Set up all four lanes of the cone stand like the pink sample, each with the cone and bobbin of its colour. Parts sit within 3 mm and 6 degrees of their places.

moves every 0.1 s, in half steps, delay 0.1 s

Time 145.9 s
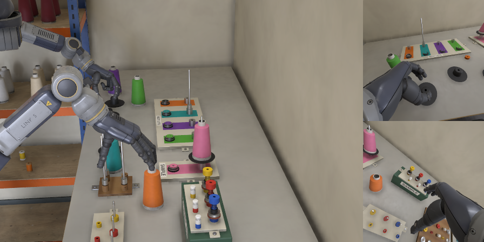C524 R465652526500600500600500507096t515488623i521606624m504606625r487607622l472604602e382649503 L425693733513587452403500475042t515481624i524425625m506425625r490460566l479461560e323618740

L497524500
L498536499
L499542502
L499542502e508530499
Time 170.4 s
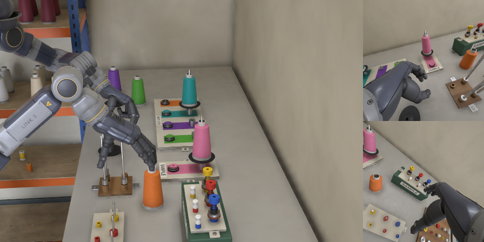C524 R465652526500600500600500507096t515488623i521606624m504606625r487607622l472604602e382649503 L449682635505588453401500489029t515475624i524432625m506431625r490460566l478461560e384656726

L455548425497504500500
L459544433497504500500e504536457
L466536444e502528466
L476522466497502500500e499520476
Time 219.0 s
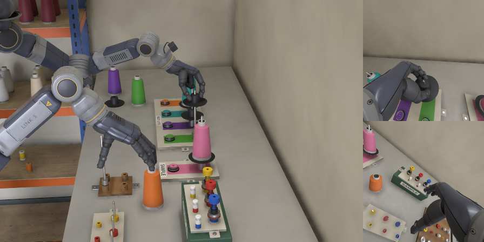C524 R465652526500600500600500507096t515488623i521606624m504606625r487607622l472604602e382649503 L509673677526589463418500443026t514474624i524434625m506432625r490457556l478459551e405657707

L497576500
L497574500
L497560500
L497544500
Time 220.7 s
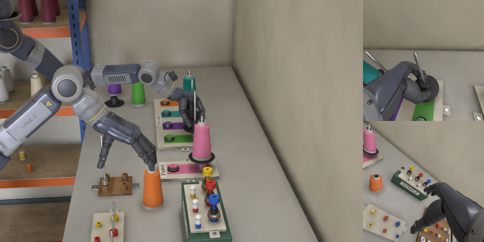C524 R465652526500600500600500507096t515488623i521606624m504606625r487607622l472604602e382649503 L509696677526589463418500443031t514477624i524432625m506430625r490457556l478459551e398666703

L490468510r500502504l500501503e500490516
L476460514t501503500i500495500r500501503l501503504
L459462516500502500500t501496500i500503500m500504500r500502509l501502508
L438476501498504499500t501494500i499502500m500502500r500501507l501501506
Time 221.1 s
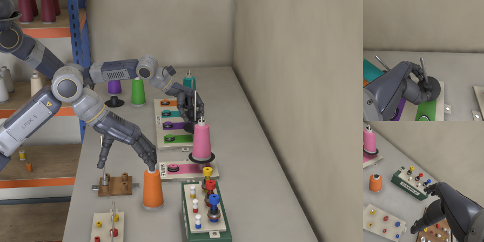C524 R465652526500600500600500507096t515488623i521606624m504606625r487607622l472604602e382649503 L506690678526589463418500443039t514480624i524427625m506426625r490458559l478460553e397665706

L421490480498506499500t501497500i500502500m500502500r500501505
L418500452498506499500t501496500i500501500m500502500
L422504432497506500500t501489497i500506499m500506498r500500498l500499498e458534482
L425506421499506502500t500498500i500501500m500501500r500500501l500499500e464530478
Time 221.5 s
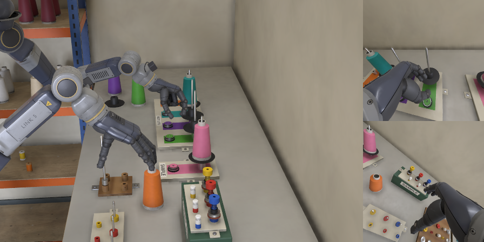C524 R465652526500600500600500507096t515488623i521606624m504606625r487607622l472604602e382649503 L491687674526589461416501446031t515475624i524429625m506430625r490460566l479461559e386673706

L426508420500504500500t499504501i500500501r500500501l500500501e465530470
L425508418498506499500m500498501e464530465
L425506418497506500500
L423506420499506502500t500501500
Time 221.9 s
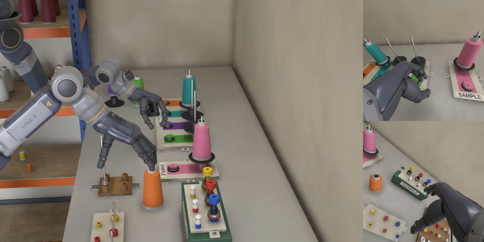C524 R465652526500600500600500507096t515488623i521606624m504606625r487607622l472604602e382649503 L474689656525588460414501449029t515474624i524431626m506431625r490460566l479461560e377680699

L425506418499506502500
L426506420497506500500
L428508421498506499500e468516466
L432508419498504499500e480510474
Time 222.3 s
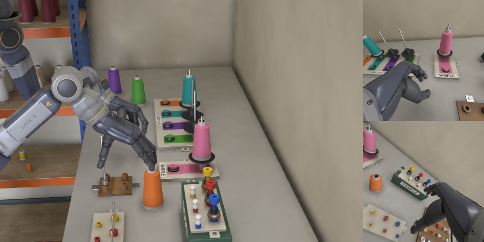C524 R465652526500600500600500507096t515488623i521606624m504606625r487607622l472604602e382649503 L458690638523588458412500452029t515475624i524431626m506431625r490460566l479461560e369685690

L437510416497506500500e498504477
L445514409
L452516407500506500500
L458514415498506499500
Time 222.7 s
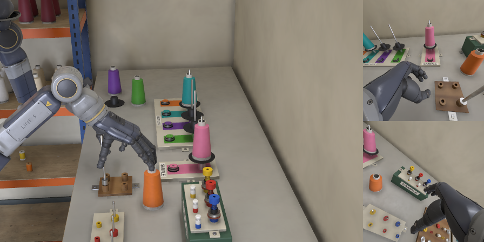C524 R465652526500600500600500507096t515488623i521606624m504606625r487607622l472604602e382649503 L444692618522587456411500455029t515475624i524431626m506431625r490460566l479461560e368687685

L465512428
L477506453
L486502479500502500500
L494500495
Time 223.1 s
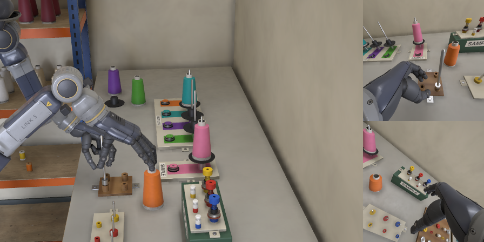C524 R465652526500600500600500507096t515488623i521606624m504606625r487607622l472604602e382649503 L436695601521587455409500458029t515475624i524431626m506431625r490460566l479461560e377685680

hold
hold
hold
hold
L501506496
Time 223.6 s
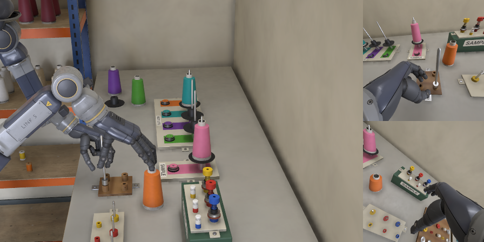C524 R465652526500600500600500507096t515488623i521606624m504606625r487607622l472604602e382649503 L436695601521587455409500458029t515475624i524431626m506431625r490460566l479461560e377685680

L504512488e516494500
L509518482e520492498
L510522478497500500500e519494492
L510522478
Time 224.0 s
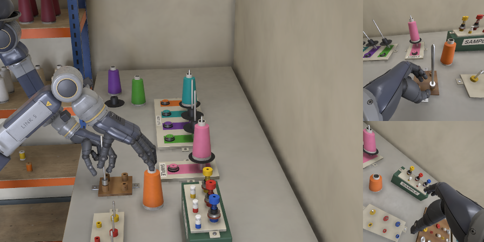C524 R465652526500600500600500507096t515488623i521606624m504606625r487607622l472604602e382649503 L438699598521587455409500458029t515475624i524431626m506431625r490460566l479461560e380684679

L508516481
L504510485
L502506491t500496500i500506499m500504500
Lt500495500
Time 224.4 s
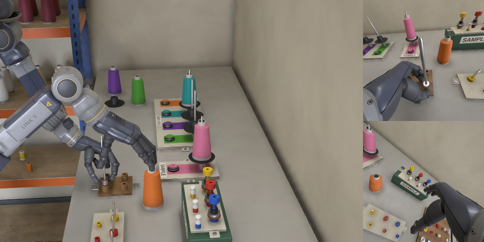C524 R465652526500600500600500507096t515488623i521606624m504606625r487607622l472604602e382649503 L440702593520587454409499458029t515475624i524431626m506431625r490460566l479461560e383683677

L499500502t500495500i500506500m500505500
L499500502t500496500i500504500m500505500
Lt500496500i500504500m500505500
Lt500496500i500505500m500505500
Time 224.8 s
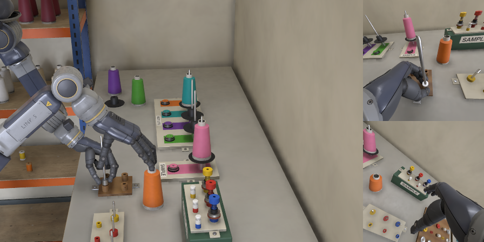C524 R465652526500600500600500507096t515488623i521606624m504606625r487607622l472604602e382649503 L440703593521586454409499458016t515469624i524439625m506438625r490460566l479461560e383683677

Lt500501500i500505500m500505500
Lt500497499i499501499m500501499
Lt501489497i499504498m500503498r500500498l500500498
Lt502481494i499506498m500505497r500500497l501500497
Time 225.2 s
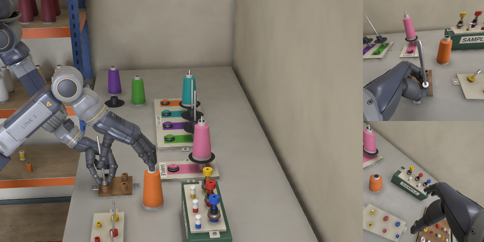C524 R465652526500600500600500507096t515488623i521606624m504606625r487607622l472604602e382649503 L440703593521586454409499458014t515469625i524441625m506440625r490460566l479461560e383683677

Lt502481493i499508497m500508496r500500497
Lt502482494i498509497m500509496r500500497l501499497
L499488502i498510496r500500497
L497474503r500500497l500500498
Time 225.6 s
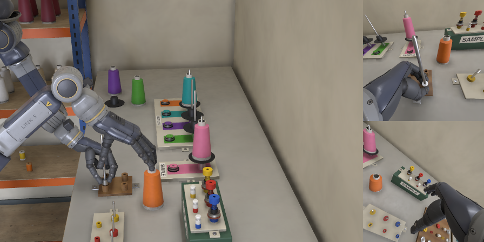C524 R465652526500600500600500507096t515488623i521606624m504606625r487607622l472604602e382649503 L440703593520587454409499458011t515465624i524441625m506440625r490460562l479460556e383683677

L497460503r500500497l500500498
L498452506
L499452520r500499497l500499498
L499458540500498500500e503498515
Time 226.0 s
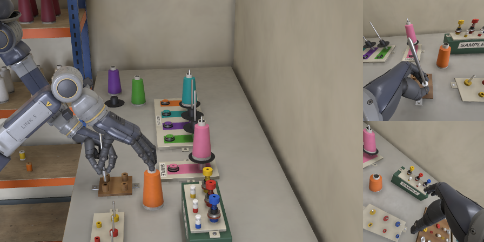C524 R465652526500600500600500507096t515488623i521606624m504606625r487607622l472604602e382649503 L440694594521586454409500458010t515466624i524441625m507440625r490460559l479460553e387682676

L499468571502494501500e478508531
L499476594502492501500t503483494r499499499l500499499e449518538
L498480604500492500500e428522535
L500480605500492500500e419520524
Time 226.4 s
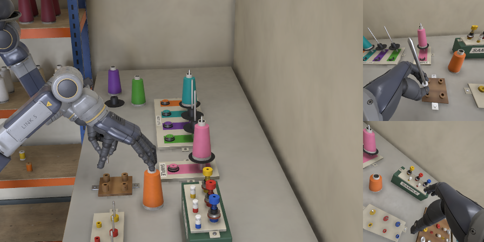C524 R465652526500600500600500507096t515488623i521606624m504606625r487607622l472604602e382649503 L440687611522587455411499454010t515466624i524441625m507440625r490459557l478459552e381683682

L501480607503490500500r500499499
L501482607503490500500
L505484605502490501500
L513486605502490501500
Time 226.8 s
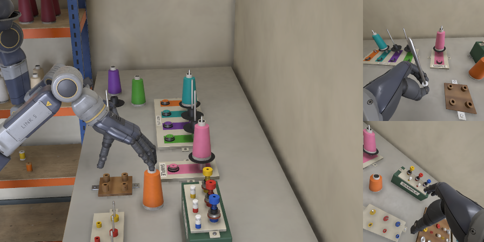C524 R465652526500600500600500507096t515488623i521606624m504606625r487607622l472604602e382649503 L441683634525587458414499448010t515466624i524441625m507440625r490458556l478458551e361688683

L523492606502492501500
L528498605502492501500
L534500604503490500500e508496525
L535500603503490500500e517494542
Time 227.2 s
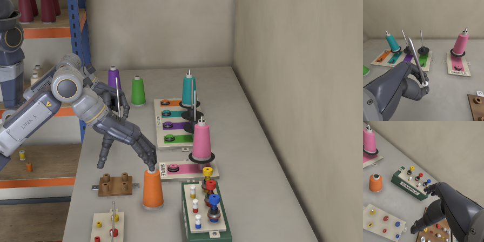C524 R465652526500600500600500507096t515488623i521606624m504606625r487607622l472604602e382649503 L447682657526588460418499443010t515466624i524441625m507440625r490458556l478458551e354689679

L535500603502490501500e521492548
L535498600500490500500e521488550
L535498600501490498500e520486552
L535498603503490500500t504483494r500499499l500500499
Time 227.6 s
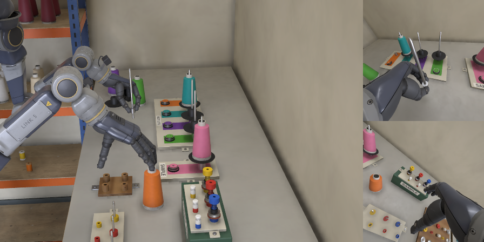C524 R465652526500600500600500507096t515488623i521606624m504606625r487607622l472604602e382649503 L456682682529588463423499436010t515466624i524441625m507440625r490458556l478458551e359686692

L536498601502492501500
L536500599500492500500
L539504598500490500500
L543506596503490500500
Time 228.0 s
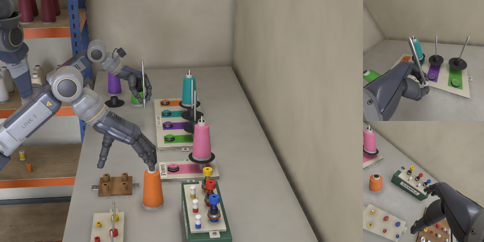C524 R465652526500600500600500507096t515488623i521606624m504606625r487607622l472604602e382649503 L464682702531589465427499432011t516466624i524441625m507440625r490457555l478458551e363683701

L550510591503490500500e529470547
L555516585500490500500e532466544
L557520585500490500500e537466537
L560520585503490500500e542464534
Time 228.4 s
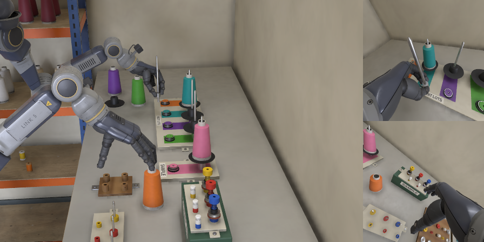C524 R465652526500600500600500507096t515488623i521606624m504606625r487607622l472604602e382649503 L476685723532589468432498427011t516466624i524441625m507440625r490457555l478458551e370676711

L560520582503492500500
L559518583503492500500
L559520583503490500500
L559520583503490500500
